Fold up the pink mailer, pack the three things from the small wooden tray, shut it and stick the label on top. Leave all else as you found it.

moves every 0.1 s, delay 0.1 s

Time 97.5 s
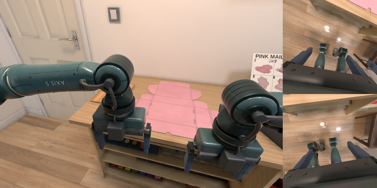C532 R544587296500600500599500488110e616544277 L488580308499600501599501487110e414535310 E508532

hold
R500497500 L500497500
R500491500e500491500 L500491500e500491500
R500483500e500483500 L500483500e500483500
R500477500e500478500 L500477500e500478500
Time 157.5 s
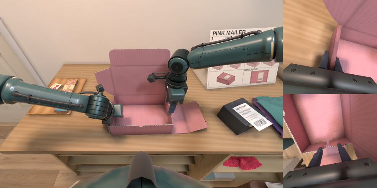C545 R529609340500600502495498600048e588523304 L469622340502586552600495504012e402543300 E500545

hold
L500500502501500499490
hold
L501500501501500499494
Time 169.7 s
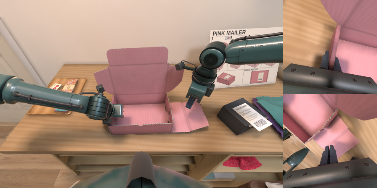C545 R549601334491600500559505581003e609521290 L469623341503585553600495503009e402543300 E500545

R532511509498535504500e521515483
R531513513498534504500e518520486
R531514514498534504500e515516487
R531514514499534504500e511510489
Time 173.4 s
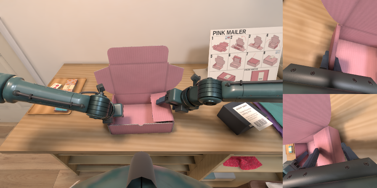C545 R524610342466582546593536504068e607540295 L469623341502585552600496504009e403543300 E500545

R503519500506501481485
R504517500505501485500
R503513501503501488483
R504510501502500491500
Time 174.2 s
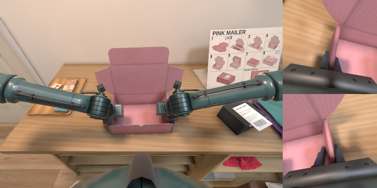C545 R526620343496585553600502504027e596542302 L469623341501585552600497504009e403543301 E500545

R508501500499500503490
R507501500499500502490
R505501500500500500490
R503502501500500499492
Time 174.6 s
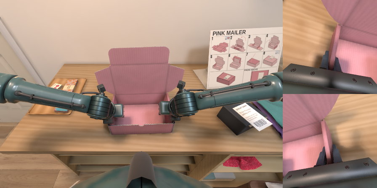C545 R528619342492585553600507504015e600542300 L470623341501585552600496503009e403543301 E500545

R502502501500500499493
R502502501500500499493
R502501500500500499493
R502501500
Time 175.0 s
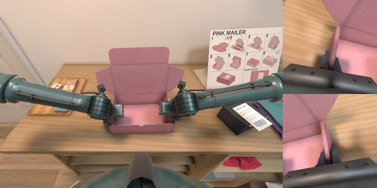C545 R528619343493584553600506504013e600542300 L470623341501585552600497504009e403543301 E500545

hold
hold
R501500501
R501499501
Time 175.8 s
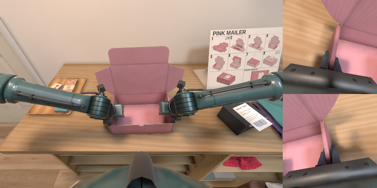C545 R529619342495585553600504504012e599541301 L470623341502585552600495503009e403543300 E500545

R501499501
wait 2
R501500501499499501500 L498503500501499500500
R501502501499499499500 L497503500501499502500
R501503500500500498500 L497503500501500503500
R500502500500500498495 L497503500501500503500
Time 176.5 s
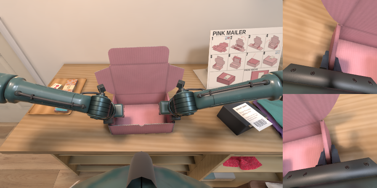C545 R529619343497585553600501504010e598541301 L470623341500585552600497504009e404543301 E500545

R499501500499499499495
R499501500499499500495
hold
hold
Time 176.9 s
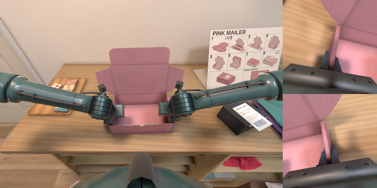C545 R529620343498585553600500504009e597542302 L469623341499585552600498504009e404543301 E500545

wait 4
R499499499
hold
hold
hold
R499501499500500501507
R499502499
R499503500
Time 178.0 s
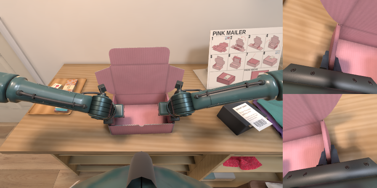C545 R529620342498585553600500504009e597542302 L469623341499585552600499503009e404543301 E500545

R499504500 L498503500501499501500
R500505500
R500506499500500500507
R500509499
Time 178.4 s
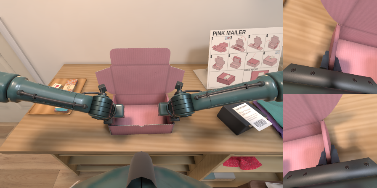C545 R529621343498585553600500504009e597542302 L469623341498585552600500504009e404543301 E500545

R500512499
R500514499499500500507
R500515499
R500516499
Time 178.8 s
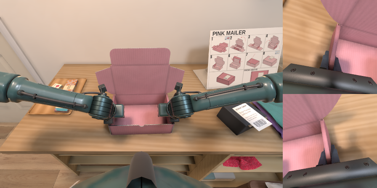C545 R529622343498584553600500504010e597543302 L469623341498585552600500504009e404543302 E500545

R500517500
hold
R501516500
hold
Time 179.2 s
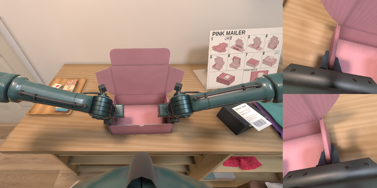C545 R529623343498585552600500504010e597544302 L469623341498585552600500504009e404543302 E500545

hold
hold
R500489500501500500517e501490500 L498477501501500500517
R501462500501500500527e507474496 L496452500501500500527e494486498
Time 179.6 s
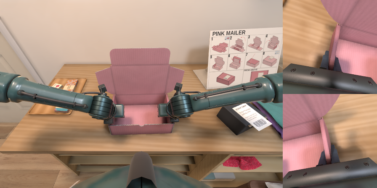C545 R529622342498586552600500504011e597542302 L469623341498585552600500504009e404541301 E500545

R507442501502499500500e515466489 L492440497499500499500e483463487
R511443497500496500500e521467483 L483448492493501499500
R513459496498485499500e526474477 L475461488482501499500
R513477493496473498500e530484472 L468475483472502499500
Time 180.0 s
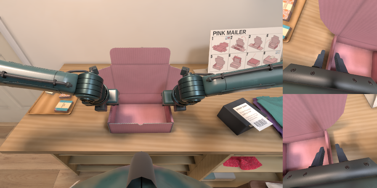C545 R532600341495585552599500510037e606528295 L464599339499589546600500503036e395527293 E500545

R516486491495468497500 L463481480468503498500
R519489490495467497500 L464483479469503497500
R521491489495466497500 L477490486480501498500
R523491489495466497500 L492497495
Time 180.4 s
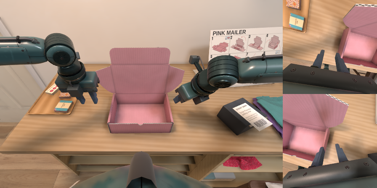C545 R538594338479589541587498549037e616526285 L450592331503600508600497501036e388525286 E500545

R524491488494466497500 L499501499498500501500
R523492488495468497500
R513495492497480498500
R504499497
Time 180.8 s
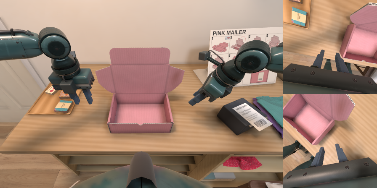C545 R549590332466592519550501587037e624528273 L449591330503600502600497501036e387525286 E500545

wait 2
L500500500
hold
R501501500
L500500499
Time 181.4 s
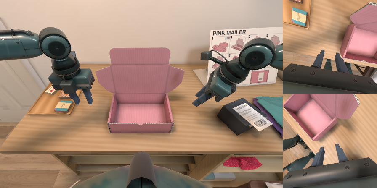C545 R549590332466593517548501588037e624528274 L448591330503600502600497501036e387525286 E500545

hold
hold
hold
B500501498
B499506493
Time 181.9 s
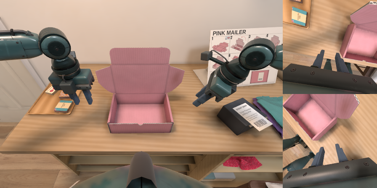C545 R550590332467593517548501588037e624528273 L448591330503600502600497501036e387525286 E500545

B498513485
B497519478
L499500500 B497524471
B497528466
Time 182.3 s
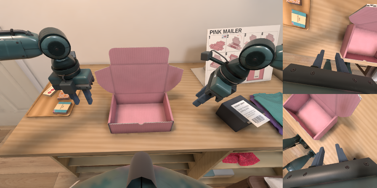C545 R550590332466593517548501588037e623528272 L448591330503600502600497501036e387525287 E500545

B496532462
B496534459
R500500500 B496535458
B496534459
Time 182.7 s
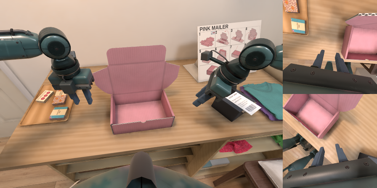C545 R550590332467593518548501588037e623528271 L448591330503600502600497501036e386525287 E500545

B496532461
B496529465
B497524470
B498519477
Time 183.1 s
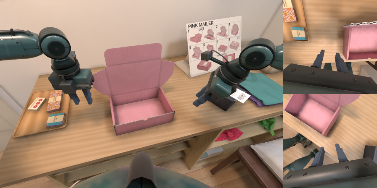C545 R550590332467593518548501588037e624528272 L448591330503600502600497501036e387525287 E500545

B498513484
B499507491
hold
hold
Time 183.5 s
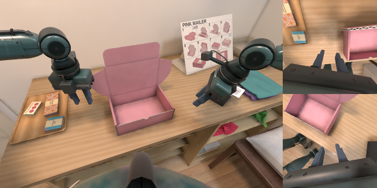C545 R550590332467593518548501588037e624528274 L448591330503600502600497501036e387525286 E500545

hold
hold
hold
L477500486500500500529
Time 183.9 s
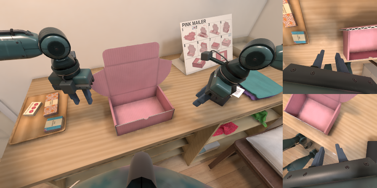C545 R550590332467593517548501588037e624528273 L448591330503600502600497501036e387525285 E500545

L453501474500499501500
L442505483
L441510501
L442514516499499501500e487508477
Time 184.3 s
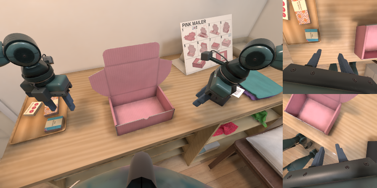C545 R550590332466593517548501588037e624528273 L426593324502600502600498502064e374530268 E500545

L443515524
L444515528499499501500
L445516528
L445515528500499501500
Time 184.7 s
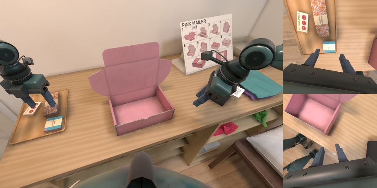C545 R550590332467593517548501588037e624528273 L401600334502600500600498503065e373533266 E500545

L445515528
L444516529e509504518
L448515527500499501500e512504521
L468508517e509503515
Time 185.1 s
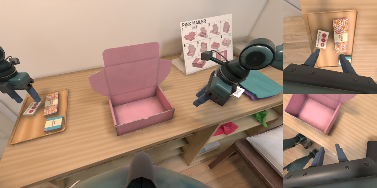C545 R550590332467593518548501588037e624528273 L377606346501600499600499504065e376535273 E500545

L490502507501500501500
hold
hold
L501500501
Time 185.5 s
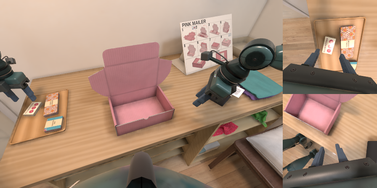C545 R550590332467593517548501588037e624528273 L374607347500600500600500504065e377536274 E500545

hold
L501500501
hold
L501500501
hold
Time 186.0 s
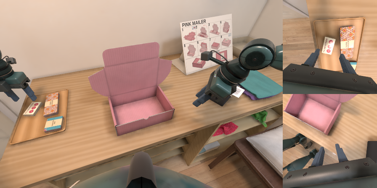C545 R550590332467593517548501588037e624528273 L374607348500600500600500504065e377536275 E500545

hold
hold
L498516500
L496530500
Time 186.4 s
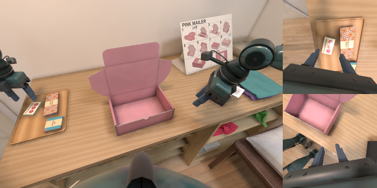C545 R550590332467593518548501588037e624528274 L374609348500600500600500504065e377537275 E500545

L497530500
L499522501
L500519500
L500518500
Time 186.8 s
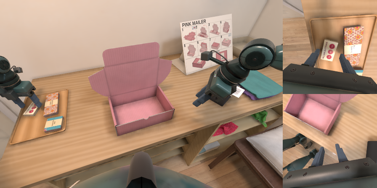C545 R550590332467593517548501588037e624528273 L373621348500600500600500504065e379541277 E500545

L500511500
hold
hold
L500500500500500500497
L500500500
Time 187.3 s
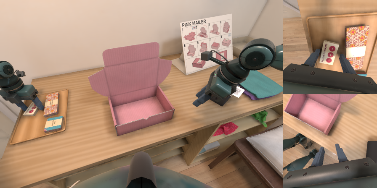C545 R550590332467593517548501588037e624528273 L373623348500600500600500504065e379542278 E500545

L500500500500500500497
hold
L500500500500500500497
hold
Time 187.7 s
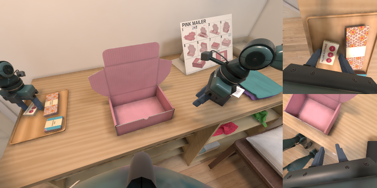C545 R550590332467593517548501588037e624528273 L373623348500600500600500504056e379542278 E500545

L500500500500500500497
hold
L500500500500500500497
hold
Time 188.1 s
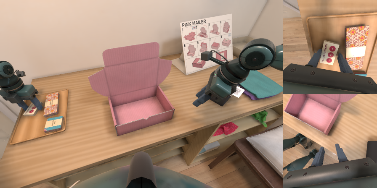C545 R550590332467593517548501588037e624528273 L373623348500600500600500504053e379542278 E500545

L500500500500500500497
hold
L500500500500500500497
hold
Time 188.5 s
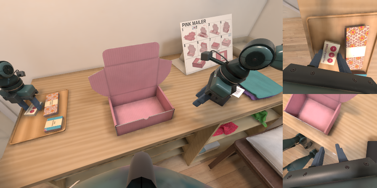C545 R550590332467593517548501588037e624528273 L373623348500600500600500504045e379542278 E500545

L500500500500500500497
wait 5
L499500499
hold
hold
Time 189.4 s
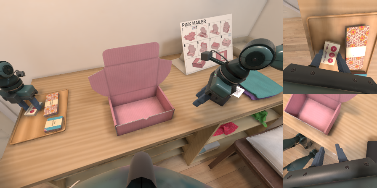C545 R550590332467593517548501588037e624528273 L373623348500600500600500504044e379542278 E500545

hold
Re500500500 L504473499e496486495
L511449495500499500500e491477487
L530455485500498500500e488480479
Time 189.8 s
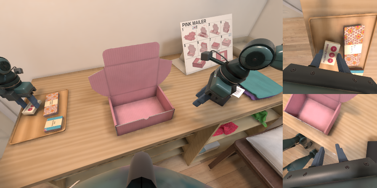C545 R550590332467593517548501588037e624528273 L375612347500600500600500505044e377537275 E500545

L548476476499496500500e489489479
L557487472499496500500e492493484
L560491471499496500500e495495489
L560492471500496500500e498496495
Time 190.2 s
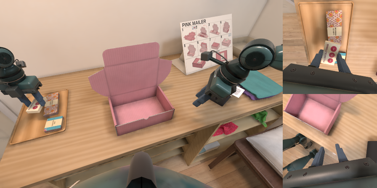C545 R550590332467593517548501588037e624528273 L398605336500600500599500510044e374533267 E500545

L560492471500496500500e501496501
L561493471499496499500e504494507
L561493474499496499500
L563494484500496500500
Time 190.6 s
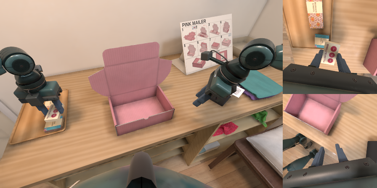C545 R550590332467593517548501588037e624528273 L421602325500600500599500516044e374532268 E500545

L565496496500496500500
L566499508499496499500e538489548
L564500518499496499500
L563500523500496499500
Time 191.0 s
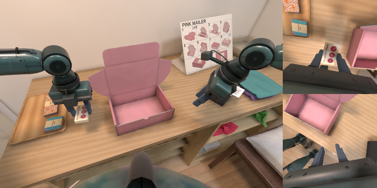C545 R550590332467593518548501588037e624528273 L449600326499600500598501522044e385528284 E500545

L562500524500496499500
L562500524500496499500
L563500524500496499500e558501529
L563500524500496500500e562502524
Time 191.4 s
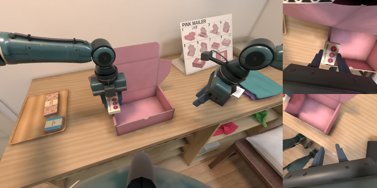C545 R550590332467593517548501588037e624528273 L479600337500600499596500528044e415528305 E500545

L562500525501496500500e564506519
L561500525501496499500e563510513
L557500523500496499500e562511507
L536500514
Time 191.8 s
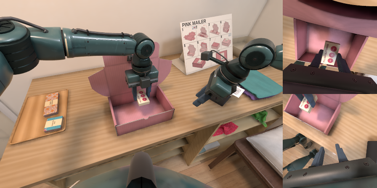C545 R550590332467593518548501588037e624528273 L506600348500600499594501534044e443531311 E500545

hold
L500500502
L499500501501500499500
L500500501
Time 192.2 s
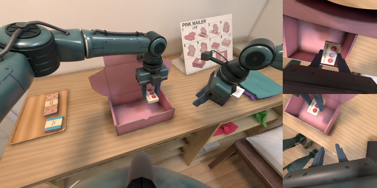C545 R550590332467593517548501588037e624528273 L509600349500600499594500535044e446532311 E500545

L499503501
L499521499501501500500
L498541498
L499548498
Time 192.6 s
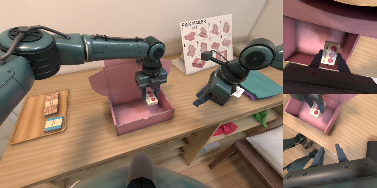C545 R550590332467593517548501588037e624528273 L508609349500600500594500534044e446537312 E500545

L500543500e508521500
L500531500
L500518500501500500510
L500509500
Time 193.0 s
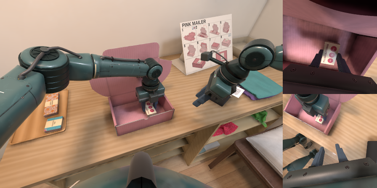C545 R550590332467593517548501588037e624528273 L508623349500600500594500534044e448544312 E500545

hold
hold
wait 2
L499473500
L495449498500500500529
